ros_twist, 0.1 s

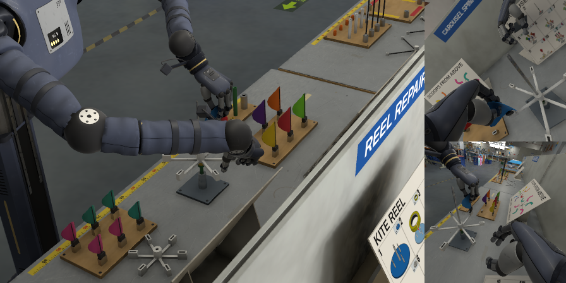R 574 -45 209, -40 15 -90, 34 94 0, 33, tips 15 23 124, 24 70 125, 6 70 125, -10 40 66, -21 39 59. L 467 184 198, 7 3 -100, -95 30 -6, 0, tips 16 -41 124, 23 -53 125, 6 -51 125, -10 -43 56, -22 -42 51. Base. Camera 983 -1290 1139, -29 78 -55, 95 31 -5

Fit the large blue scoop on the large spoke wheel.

right_twist: {linear: {x: 0.000, y: 0.000, z: 0.000}, angular: {x: 0.00, y: 0.00, z: 0.00}}
right_gripper: {position: 0.033}
right_thumb: {thumb_x: 0.000, thumb_y: 0.000, thumb_z: 0.000}
right_index: {index_x: 0.000, index_y: 0.000, index_z: 0.000}
right_middle: {middle_x: 0.000, middle_y: 0.000, middle_z: 0.000}
right_ring: {ring_x: 0.000, ring_y: 0.000, ring_z: 0.000}
right_little: {little_x: 0.000, little_y: 0.000, little_z: 0.000}
left_twist: {linear: {x: 0.000, y: 0.000, z: -0.029}, angular: {x: 0.00, y: 0.00, z: 0.00}}
left_gripper: {position: 0.000}
left_thumb: {thumb_x: 0.000, thumb_y: 0.000, thumb_z: 0.000}
left_index: {index_x: 0.000, index_y: 0.000, index_z: 0.000}
left_middle: {middle_x: 0.000, middle_y: 0.000, middle_z: 0.000}
left_ring: {ring_x: 0.000, ring_y: 0.000, ring_z: 0.000}
left_little: {little_x: 0.000, little_y: 0.000, little_z: 0.000}
cmd_vel: {linear: {x: 0.000, y: 0.000}, angular: {z: 0.00}}
